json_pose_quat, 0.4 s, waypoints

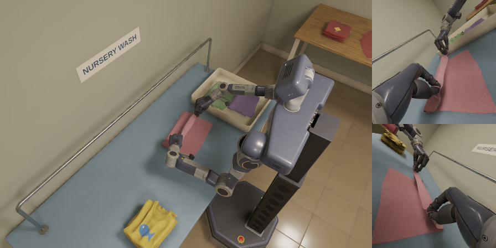R 539 -144 870, 24 40 -88, 36 81 47, 0, tips 16 38 125, 25 47 124, 9 50 127, -10 43 56, -22 41 51. L 508 109 877, 24 -40 -88, -38 80 -47, 0, tips 14 -40 125, 24 -46 124, 9 -53 127, -10 -43 56, -22 -42 51. Base. Camera -5 851 2218, 33 -52 -79, -83 -56 3
{"right": {"position": [0.539, -0.144, 0.870], "rotation": [0.074, 0.206, 0.948, 0.229], "gripper": 0.000, "thumb": [0.016, 0.038, 0.125], "index": [0.025, 0.047, 0.124], "middle": [0.009, 0.050, 0.127], "ring": [-0.010, 0.043, 0.056], "little": [-0.022, 0.041, 0.051]}, "left": {"position": [0.508, 0.109, 0.877], "rotation": [0.075, -0.219, 0.946, -0.229], "gripper": 0.000, "thumb": [0.014, -0.040, 0.125], "index": [0.024, -0.046, 0.124], "middle": [0.009, -0.053, 0.127], "ring": [-0.010, -0.043, 0.056], "little": [-0.022, -0.042, 0.051]}, "base": [0.000, 0.000, 0.000]}

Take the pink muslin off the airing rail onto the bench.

{"right": {"position": [0.494, -0.150, 0.848], "rotation": [0.037, 0.198, 0.953, 0.227], "thumb": [0.017, 0.058, 0.117], "index": [0.021, 0.039, 0.121], "middle": [0.005, 0.038, 0.121], "little": [-0.021, 0.041, 0.052]}, "left": {"position": [0.460, 0.106, 0.851], "rotation": [0.037, -0.211, 0.950, -0.227], "thumb": [0.017, -0.061, 0.117], "index": [0.021, -0.039, 0.121], "middle": [0.005, -0.040, 0.121], "little": [-0.021, -0.041, 0.051]}}
